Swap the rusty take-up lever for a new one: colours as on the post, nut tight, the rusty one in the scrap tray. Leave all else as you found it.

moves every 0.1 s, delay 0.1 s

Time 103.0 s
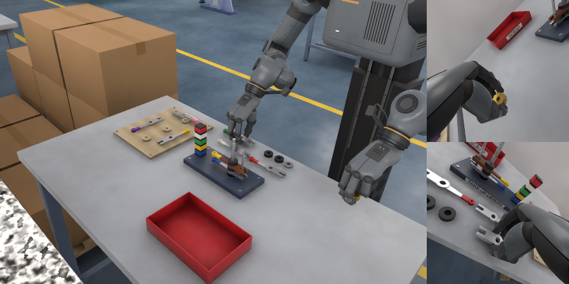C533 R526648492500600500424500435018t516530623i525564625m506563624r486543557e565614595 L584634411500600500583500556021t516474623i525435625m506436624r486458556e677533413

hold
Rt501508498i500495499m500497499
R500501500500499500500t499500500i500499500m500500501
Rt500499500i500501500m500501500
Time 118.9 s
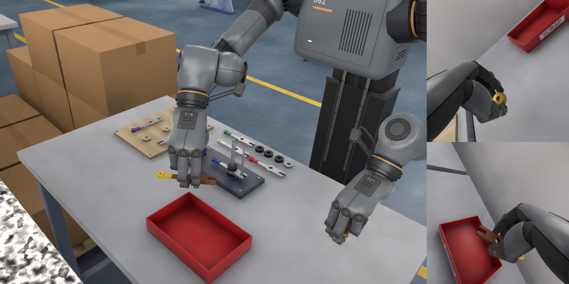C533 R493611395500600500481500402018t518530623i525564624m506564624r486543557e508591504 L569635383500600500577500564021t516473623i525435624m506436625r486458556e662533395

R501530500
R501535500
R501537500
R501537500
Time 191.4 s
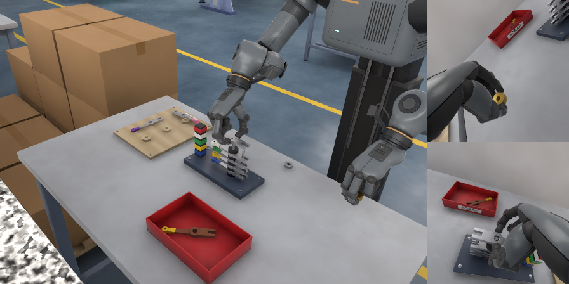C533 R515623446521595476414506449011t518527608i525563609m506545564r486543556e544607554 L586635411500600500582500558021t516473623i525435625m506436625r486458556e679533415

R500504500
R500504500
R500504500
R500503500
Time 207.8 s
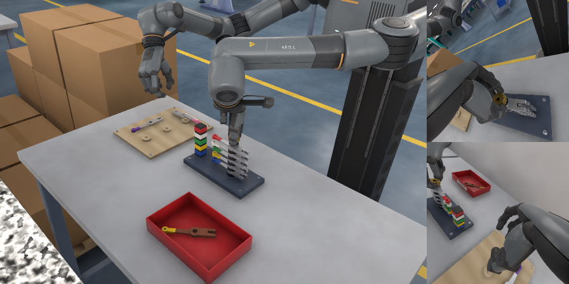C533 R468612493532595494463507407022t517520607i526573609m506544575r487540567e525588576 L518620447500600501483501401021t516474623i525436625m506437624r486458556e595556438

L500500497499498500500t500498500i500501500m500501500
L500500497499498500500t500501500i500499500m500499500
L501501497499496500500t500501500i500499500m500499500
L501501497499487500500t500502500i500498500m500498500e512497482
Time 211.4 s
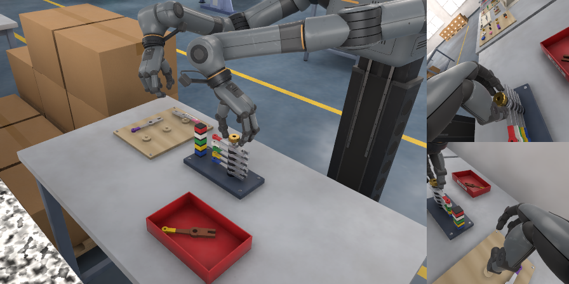C533 R468612493532595494463507407022t517520607i526573609m506544575r487540567e525588576 L517620447500600500416500555030t517477623i526430625m506430624r487460567e584553457

Lt500497500i500504500m500504500
Lt500497500i500504500m500504500
Li500505500m500504500
Lt500502500i500499500m500501500
Lt501495499i500503499m500501499r500500499
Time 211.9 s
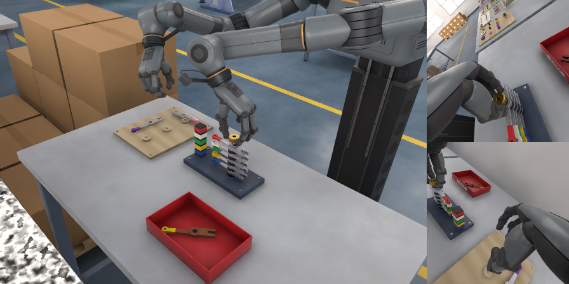C533 R468612493532595494463507407022t517520607i526573609m506544575r487540567e525588576 L517619447500600500416500555025t517475623i525433625m506434624r487460567e584553457

Lt501488497i500506498m500504498r500500497
Lt502483496i499509498m500507498
Lm500507498r500500497
Li499509498m500508498r500500497
L500500500500502500500t502485496m500508497r500500497
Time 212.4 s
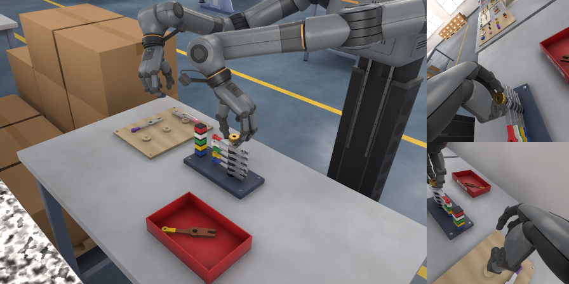C533 R468612493532595494463507407022t517520607i526573609m506544575r487540567e525588576 L517619447500600500416500555022t516473623i525434625m506435624r487460563e584553457

L500500501500512500500t502484496i499509497r500500497
L500500501500525500500r500500497
L499500500500540500500
L499500500500551500500i499510497r500499498e520479461
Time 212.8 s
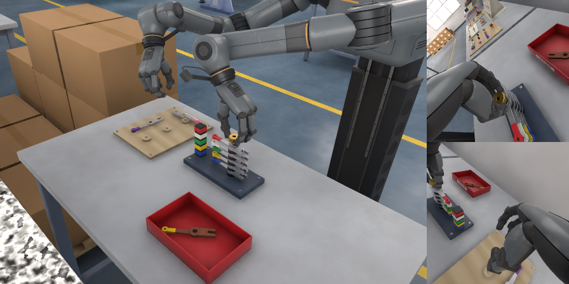C533 R468612493532595494463507407022t517520607i526573609m506544575r487540567e525588576 L517620447500600500441500581021t517473623i525434624m506435624r487460559e588549448

L500500501500556500500
L500500501499557500500e526477464
L500500501499557500500r500499499
L500500501500557500500e534481467
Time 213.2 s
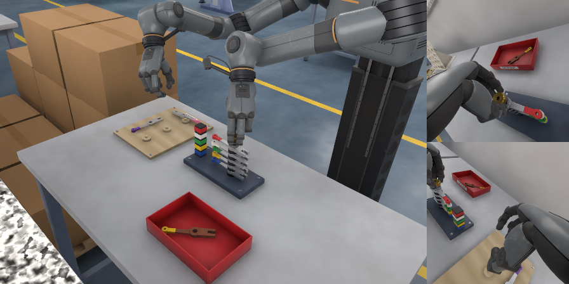C533 R468611493532595494463507407022t517520607i526573609m506544575r487540567e525588576 L517620447500600499511501599021t517473623i525435624m506435624r487459558e596542435

L500500501500557500500
L501500501500557500500e536490473
L501500501500557500500
L501500501500556500500e528491484
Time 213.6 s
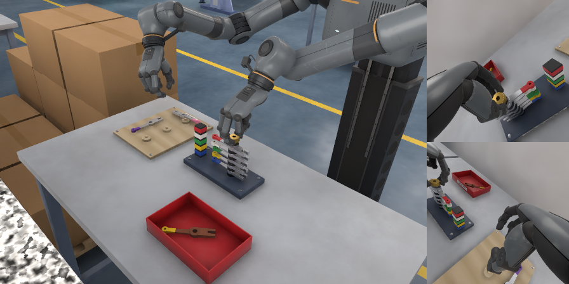C533 R468612493532595494463507407022t517520607i526573609m506544575r487540567e525588576 L517620447500600499582500557021t517473623i525435624m506435624r487458557e611535422

L501500501501547500500
L501500501501538500500
L501500502501534500500e492471512
L501500502500528500500e484465520
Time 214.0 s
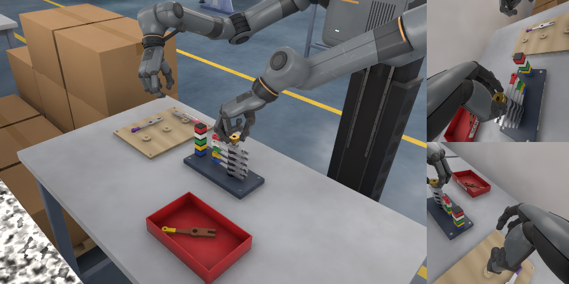C533 R468612493532595494463507407022t517520607i526573609m506544575r487540567e525588576 L518620447500600500600500493021t517472623i525434624m506434624r487458557e618531418

L500499500500521500500e486478516
L499499500500517500500
L499499501500516500500
L500500500500516500500e510534484
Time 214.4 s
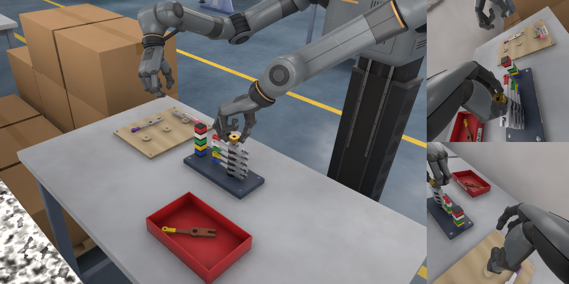C533 R468612493532595494463507407022t517520607i526573609m506544575r487540567e525588576 L518620447500600500591500459021t517473623i525435624m506435624r487458557e615525422

L500500500500517499500e510537486
L501500500499517499500t500486496i499508498m500507497r500499499e507536490
L501500500499524499500e501544494
L501501499500536500500e492551503
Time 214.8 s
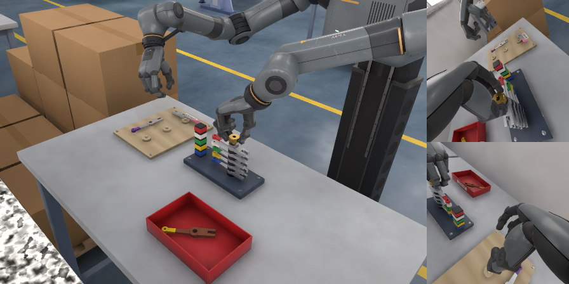C533 R468612493532595494463507407022t517520607i526573609m506544575r487540567e525588576 L518620447500600499579499439021t517473623i525435624m506435624r486457557e618537418

L501501498500545500500t500488497i500507498m500506498
L501501499499551500500t501486496i499508498m500507497
L500501499499553499500t501485496i499510498m500509497
L501501500500545499500
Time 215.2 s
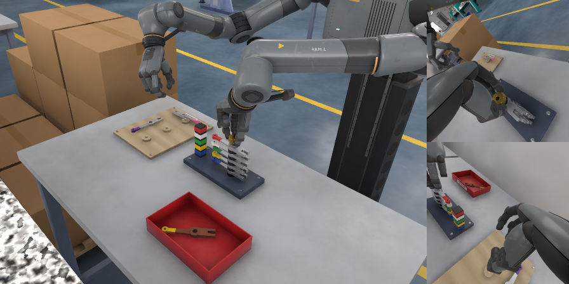C533 R468612493532595494463507407022t517520607i526573609m506544575r487540567e526587576 L518620447499600500523500403021t516472623i525434625m506434624r486457556e609554423

L501501500499532499500i499510497
L501501500499517500500i499508497m500508497
hold
hold
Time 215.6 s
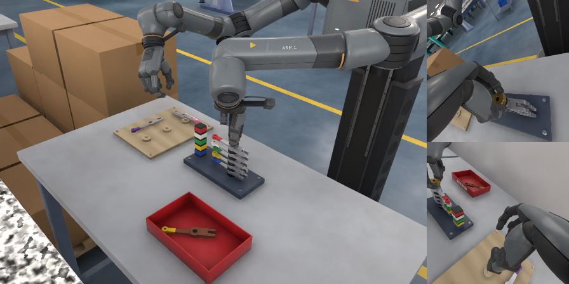C533 R468612493532595494463507407022t517520607i526573609m506544575r487540567e525587576 L518620447500600502484502401021t515474623i525436624m506436624r486457556e595555438

Lt503483495
Lt502488497i500505499m500505498
L500500499t501496500i500501500m500502500
L499500498498499500500t500501500i500499500m500499500
L499500498498498500500t500501500i500499500m500499500
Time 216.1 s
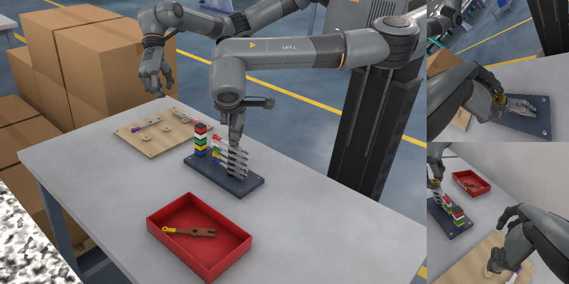C533 R468612493532595494463507407022t517520607i526573609m506544575r487540567e525587576 L518620447500600501484501401023t515474623i525435624m506435624r486457556e595555438

L499500498499495500500t500502500i500498500m500498500
L499500499499486500500t500502500i500498500m500498500
L500500498499474500500t500504500i500497500m500496500
L501500498500459500500t500502500i500497500e542497459
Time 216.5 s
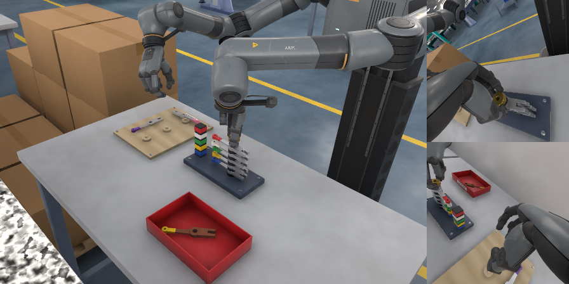C533 R468612493532595494463507407022t517520607i526573609m506544575r487540567e525587576 L517620447500600500494500400027t515476623i525432625m506433624r486457556e597556435

L501499499501448501500m500498500
L501498501501448501500i500499499e544483467
L500498502501452501500e531465478
L499498502501460502500e516454490
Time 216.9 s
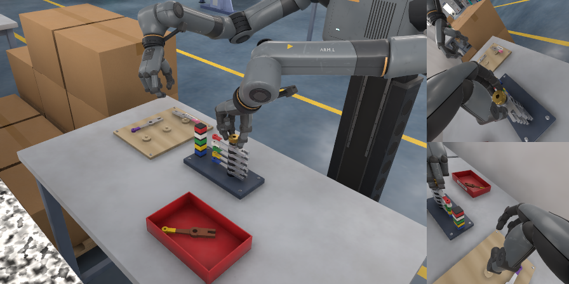C533 R469611493532595494463507407022t517520607i526573609m506544575r487540567e525587576 L518620446501600499565499424033t515478623i526429624m506429624r486457556e618548417

L500499501501468502500i500501500e505454499
L500499501500474501500r500501502
L501499500500476500500t501500500i500500501m500499500r500502506e496469507
L501499501501476500500i500499501r500503507
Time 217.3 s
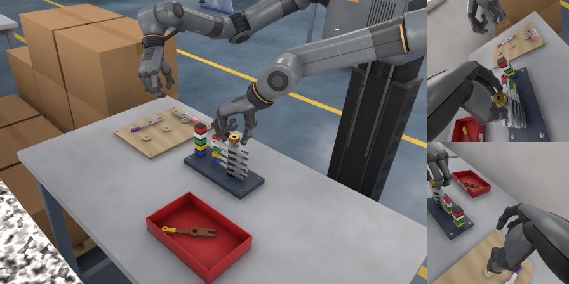C533 R468612493532595494463507407022t517520607i526573609m506544575r487540567e525587576 L518620447500600499590499457032t515478623i526430624m506429624r486457557e619534417

L501500502501472500500m500499500r500502506
L501501501501467500500t501500500i500499500m500499500r500500505
L500500500501464501500
L499500500500457501500e492516502
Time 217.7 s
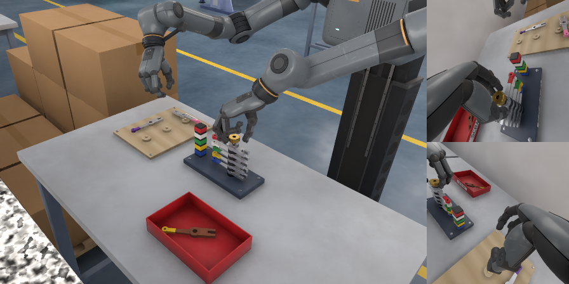C533 R468612493532595494463507407022t517520607i526573609m506544575r487540567e525587576 L518620447501600500600499498033t516478623i526429625m506428624r487460565e620534417

L498500502500449500500r500500501
L498499502500444500500e470510517
L499500501500443500500
L499500501500442500500e462512528
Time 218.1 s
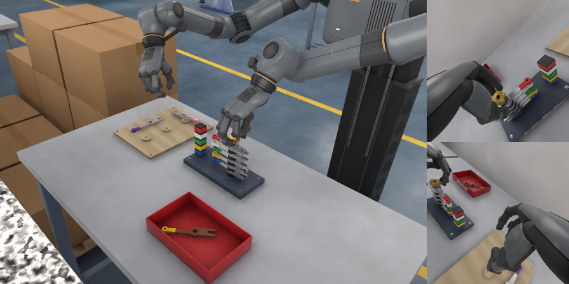C533 R468612493532595494463507407022t517520607i526573609m506544575r487540567e525587576 L518620447500600501569500572034t517478623i526428625m506428624r487460567e609542423

L499501501500442500500
L499500501500443499500e464516537
L500500501500443499500
L500500501500443499500e471517542
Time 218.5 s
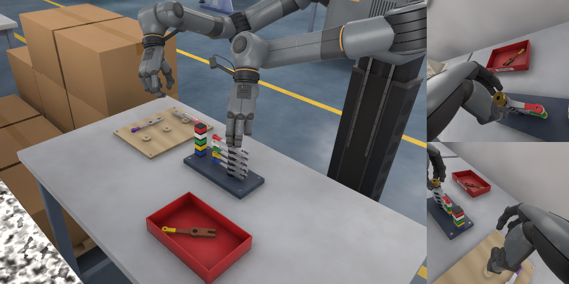C533 R468612493532595494463507407022t517520607i526573609m506544575r487540567e525587576 L517620447499600501501499600034t517478623i526428625m506428624r487460567e598547433

L500501501501443499500e472510547
L500500501501451500500e475501545
L500499501500464500500
L501499500500479500500
